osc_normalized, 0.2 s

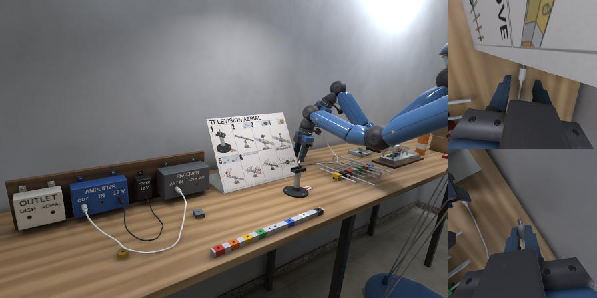R 624 -257 1034, 47 -4 -88, 51 -80 31, 13. L 646 -79 902, 15 -2 -99, 67 -73 12, 43. Base. Camera 463 1269 1333, 38 -88 -30, -91 -41 4

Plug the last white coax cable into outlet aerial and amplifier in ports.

[0.000, 0.000, 0.000, 0.000, 0.000, 0.000, 0.99, 0.014, 0.001, -0.117, 0.001, 0.002, 0.030, 0.36, 0.000, 0.000, 0.000]
